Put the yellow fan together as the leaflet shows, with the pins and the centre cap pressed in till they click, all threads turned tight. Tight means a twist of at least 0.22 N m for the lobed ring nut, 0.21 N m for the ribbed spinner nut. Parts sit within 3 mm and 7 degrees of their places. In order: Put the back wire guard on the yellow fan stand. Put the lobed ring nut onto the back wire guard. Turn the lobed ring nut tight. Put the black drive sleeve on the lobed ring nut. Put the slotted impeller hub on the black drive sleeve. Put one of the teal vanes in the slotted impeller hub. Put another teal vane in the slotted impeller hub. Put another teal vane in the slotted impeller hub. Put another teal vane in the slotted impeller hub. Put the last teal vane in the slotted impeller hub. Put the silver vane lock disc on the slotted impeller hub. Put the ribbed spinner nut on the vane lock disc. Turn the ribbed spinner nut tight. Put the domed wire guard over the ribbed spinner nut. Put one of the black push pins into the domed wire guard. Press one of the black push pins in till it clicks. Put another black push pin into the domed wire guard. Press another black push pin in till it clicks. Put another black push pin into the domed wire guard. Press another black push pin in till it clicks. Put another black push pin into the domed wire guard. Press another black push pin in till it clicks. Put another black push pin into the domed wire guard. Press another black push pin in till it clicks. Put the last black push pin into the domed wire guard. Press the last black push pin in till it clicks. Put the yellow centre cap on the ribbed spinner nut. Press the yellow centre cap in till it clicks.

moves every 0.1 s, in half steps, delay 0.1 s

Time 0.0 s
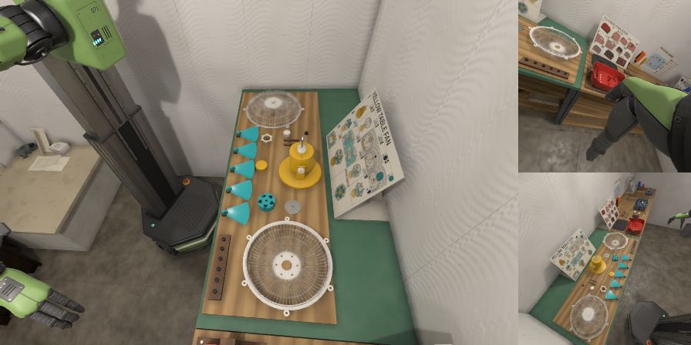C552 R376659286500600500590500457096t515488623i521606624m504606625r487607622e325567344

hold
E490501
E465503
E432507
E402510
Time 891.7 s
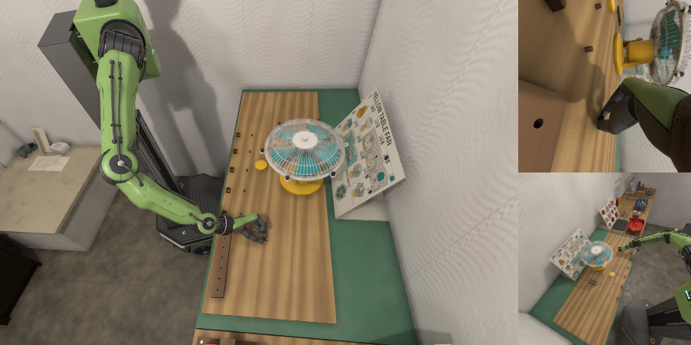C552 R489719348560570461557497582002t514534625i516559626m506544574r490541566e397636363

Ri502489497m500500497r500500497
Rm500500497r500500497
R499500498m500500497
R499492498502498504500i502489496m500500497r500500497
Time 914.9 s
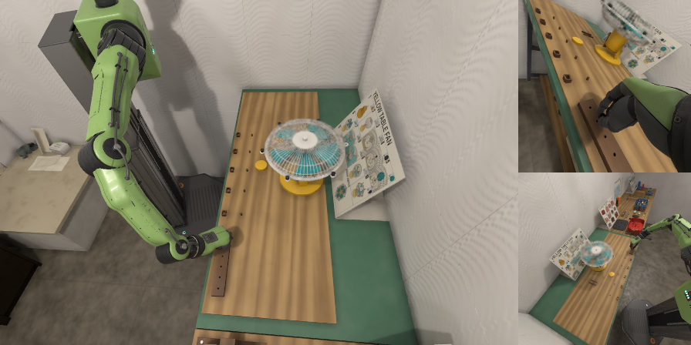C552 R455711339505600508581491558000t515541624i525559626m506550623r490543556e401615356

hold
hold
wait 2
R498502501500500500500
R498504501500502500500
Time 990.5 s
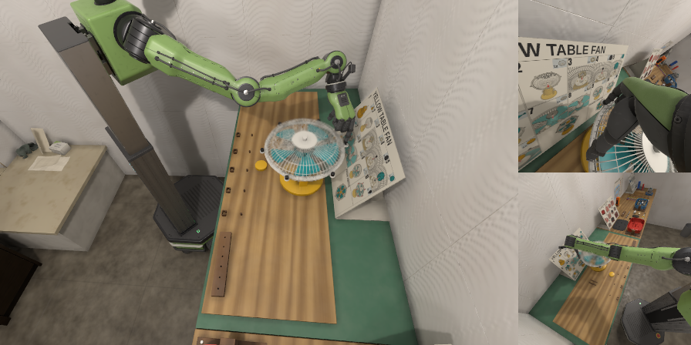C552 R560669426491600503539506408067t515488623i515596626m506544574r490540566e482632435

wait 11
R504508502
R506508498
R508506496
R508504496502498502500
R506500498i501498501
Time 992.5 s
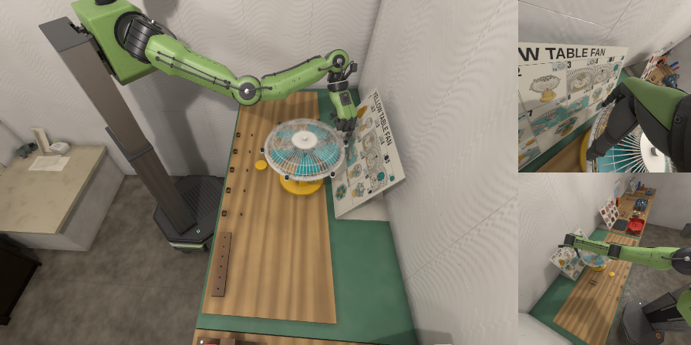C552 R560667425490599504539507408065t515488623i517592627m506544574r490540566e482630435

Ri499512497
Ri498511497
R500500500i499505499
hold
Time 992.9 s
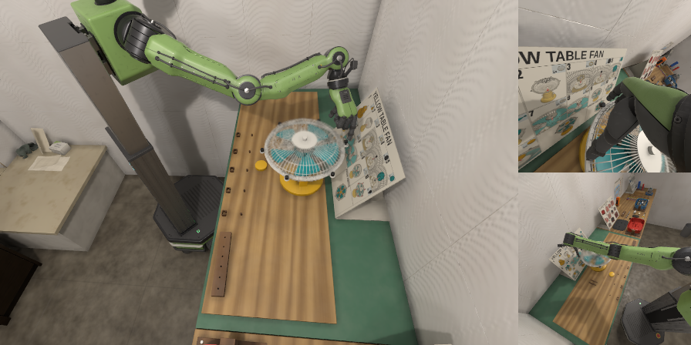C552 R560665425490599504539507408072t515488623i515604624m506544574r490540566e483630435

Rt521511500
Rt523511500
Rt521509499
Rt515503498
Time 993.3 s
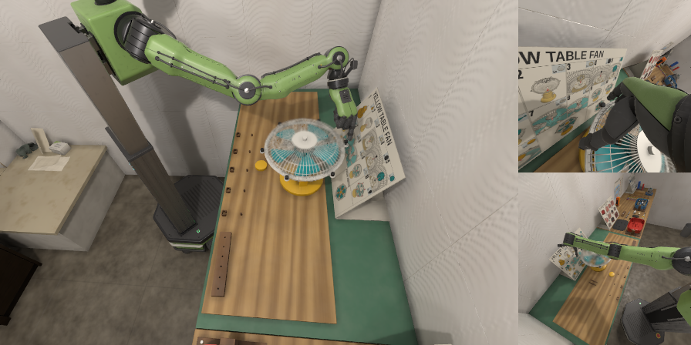C552 R560665425490599504539507408063t534497623i515605624m506544574r490540566e483630435

Rt511501498
Rt509501498
Rt507501498
Rt505500499
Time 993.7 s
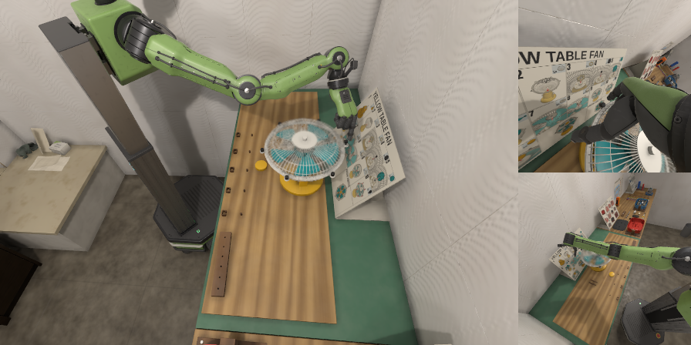C552 R560665425490599504539507408061t547498621i515605624m506544574r490540566e483630435

Rt504500499
Rt504500499
Rt505500498
Rt505500498
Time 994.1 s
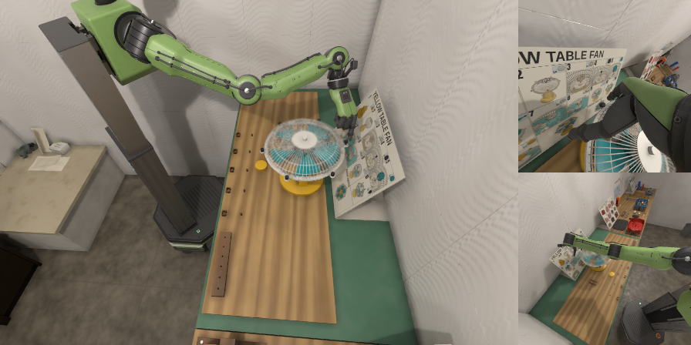C552 R560665425490599504539507408061t553499619i515605624m506544574r490540566e483630435

Rt505500498
Rt485493504
hold
hold
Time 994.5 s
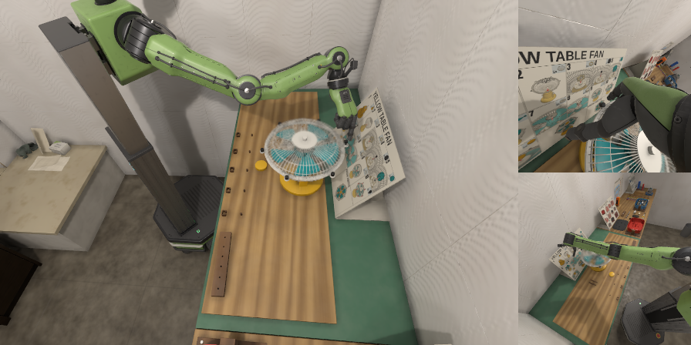C552 R560665425490599504539507408064t550495620i515605624m506544574r490540566e483630435

hold
hold
hold
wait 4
R494504506494490498500
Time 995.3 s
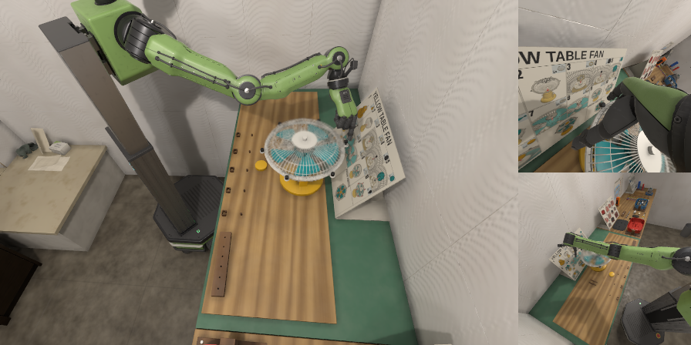C552 R560665425490599504539507408068t541492622i515605624m506544574r490540566e483630435

R489508513486480495500
R483510517482474495500
R481512517482472495500
R481516515482472495500
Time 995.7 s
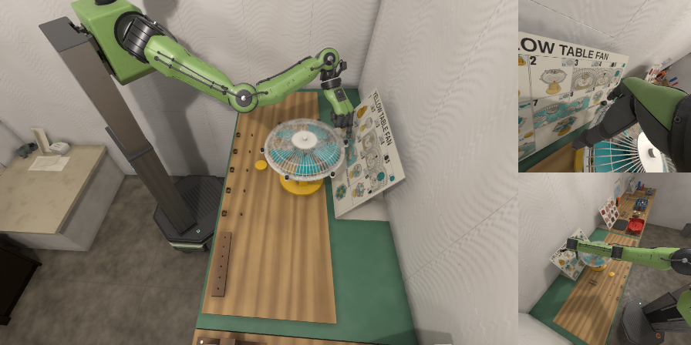C552 R558667428494600492552497415068t541492622i515605624m506544574r490540566e479635431

R481520513484472497500
R488520509490482500500
R494518506
R498514504
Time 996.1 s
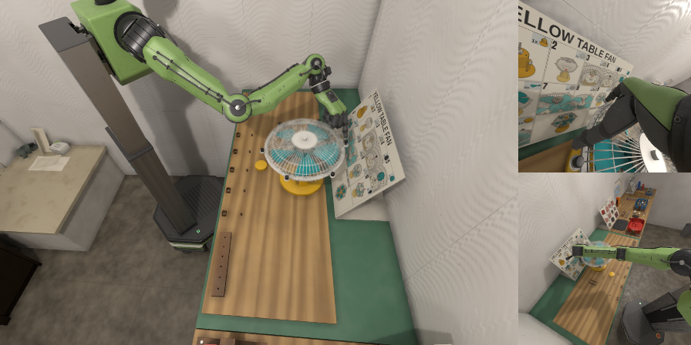C552 R554670429498598482565488425068t541492622i515605624m506544574r490540566e473641426

R500510502500500500500
hold
hold
hold
R502500498502506498500
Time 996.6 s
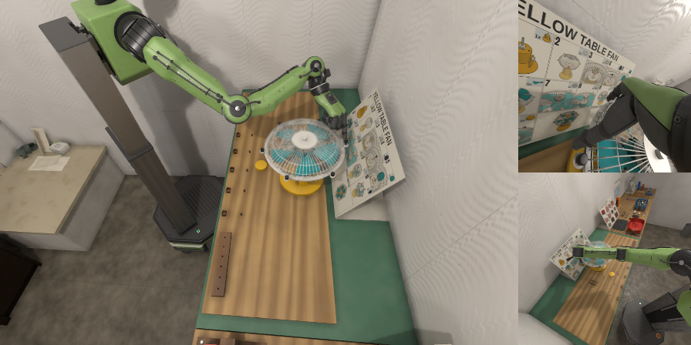C552 R554673429497598482566488425068t541492622i515605624m506544574r490540566e472642426

R504500494504510496500
R506498492504512496500
R506498492504510498500i500501500
R506502492504508498500
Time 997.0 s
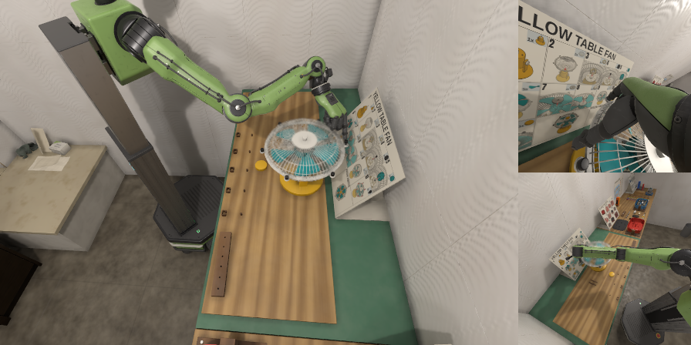C552 R555672429499599485561489422068t541492622i515605624m506544574r490540566e473642426

R504502494
R502502496
R502502500500500502500
R502498502
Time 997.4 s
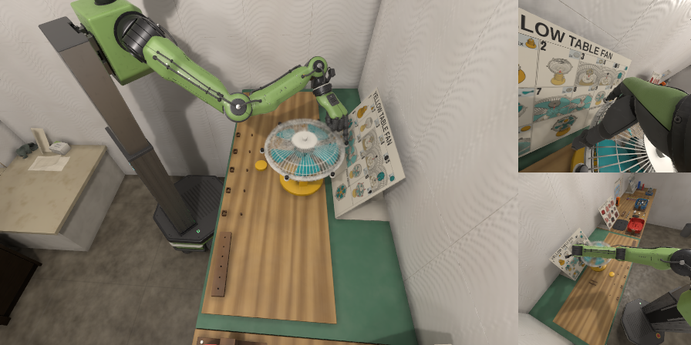C552 R556672427500599486558489419068t541492622i515605624m506544574r490540566e473641426

R502494506
R502490504
R502486498
R503488490500502500500
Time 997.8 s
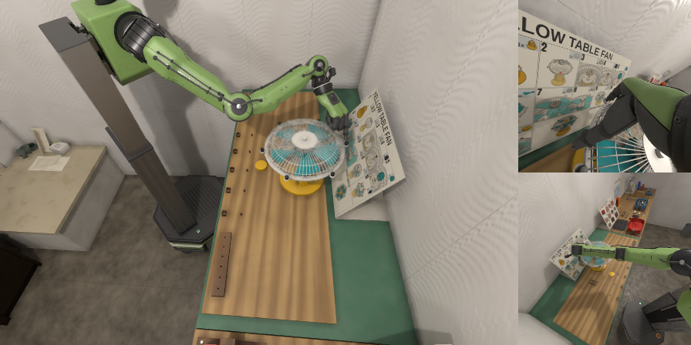C552 R556671428499599486558490419067t541492622i515604624m506544574r490540566e474641427

R503494486500504500500
hold
R502500496
R500500500
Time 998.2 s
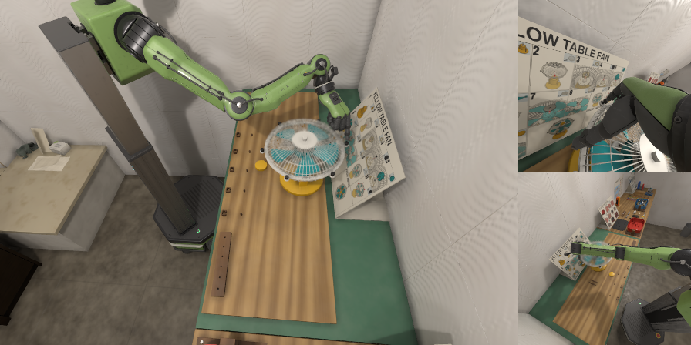C552 R557669426498599486557489418067t541492622i515604624m506544574r490540566e475639426

hold
hold
hold
R498504498500502498500
R498506496
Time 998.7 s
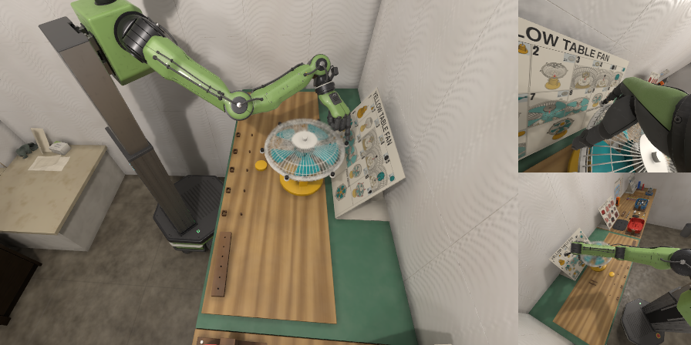C552 R557669425499599486557489418067t541492622i515604624m506544574r490540566e475639426

R498506498500502498500
R500506500
R500508502
R500510502500498500500
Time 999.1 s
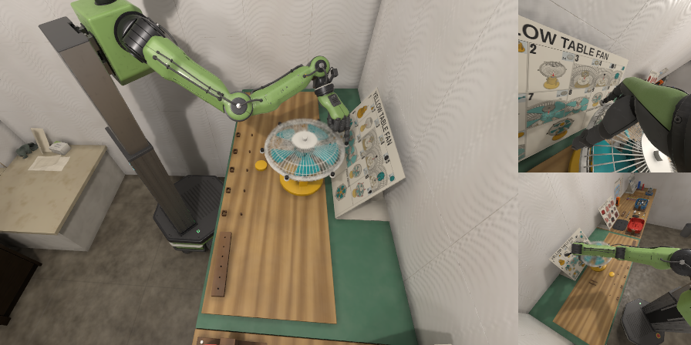C552 R557671425500599486555489418067t541492622i515604624m506544574r490540566e474640426

R500510502
R500512500
R502512500
hold
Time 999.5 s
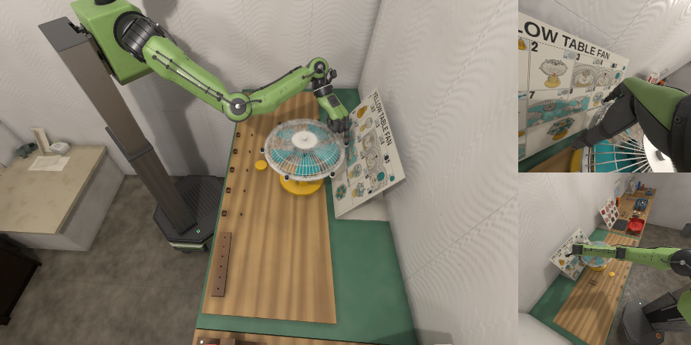C552 R556672425500599486556488418068t541492622i515606623m506544574r490540566e474640425

hold
R504510504502498504500
R504510506
R506510508502496504500
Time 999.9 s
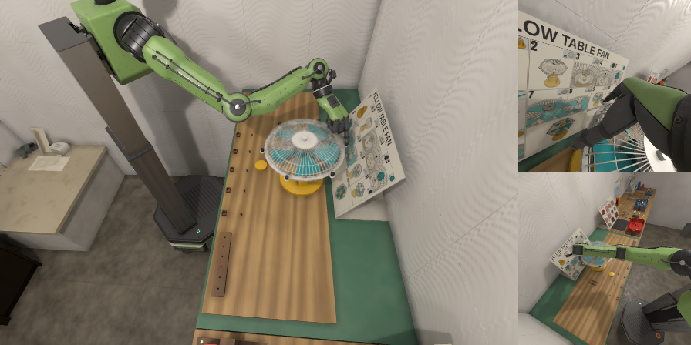C552 R556672425501599485556487418069t541492622i514607623m506544574r490540566e473641425

hold
hold
hold
hold
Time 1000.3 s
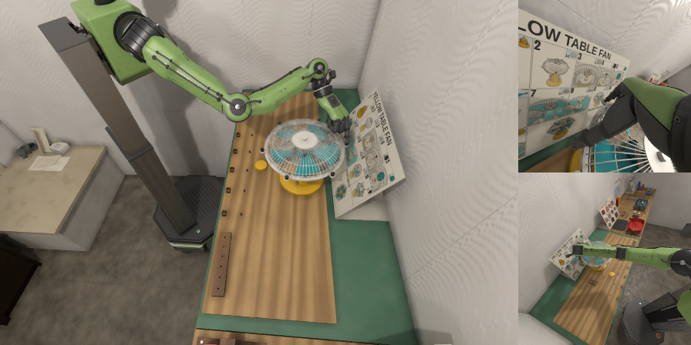C552 R556672425500599485558488419070t541492622i513608622m506544574r490540566e473641425

R506508506502498502500
R506508508
R504510510502498502500
R504508510502498504500
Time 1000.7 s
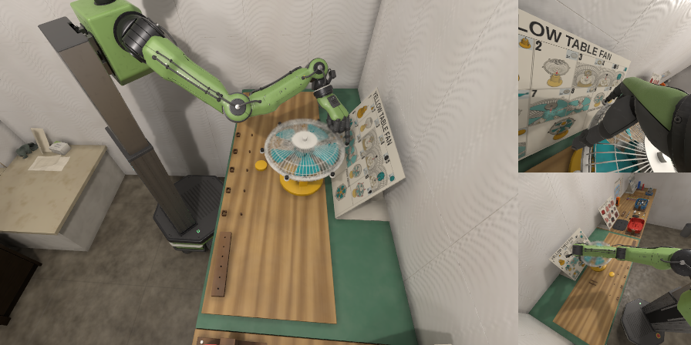C552 R557672425501599485558488420070t541492622i513609622m506544574r490540566e473641425

R504508508502498504500
hold
hold
hold
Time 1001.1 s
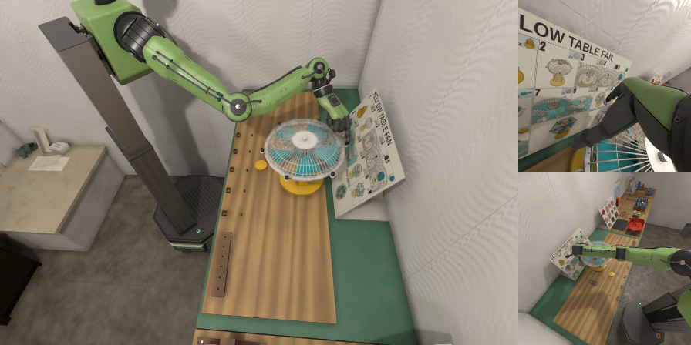C552 R557672426500599485559488420070t541492622i514609622m506544574r490540566e473641426

R502510502
R502514502
R502516500502502502500
R502518500
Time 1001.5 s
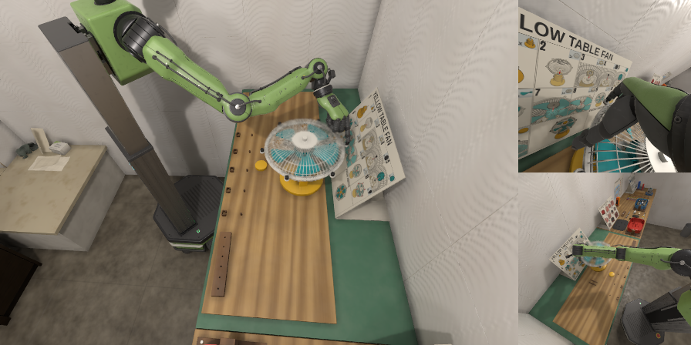C552 R557673426501599485559488421070t541492622i514610622m506544574r490540566e473641426

hold
hold
hold
hold
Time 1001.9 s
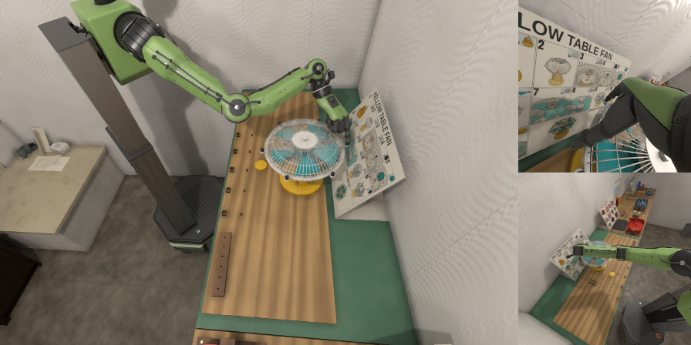C552 R556673426501599485559487420071t541492622i515611621m506544574r490540566e473641425

R504518506
R502520508
R502522508
R502524508502498506500
R504524508
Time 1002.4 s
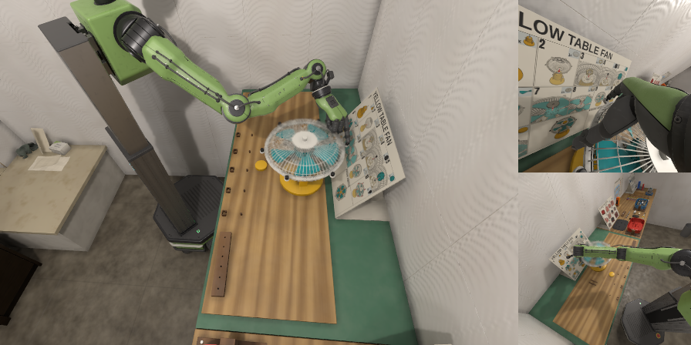C552 R556673426502599485559487420072t541492622i515613620m506544574r490540566e472642425

hold
R506522506504502506500
hold
hold
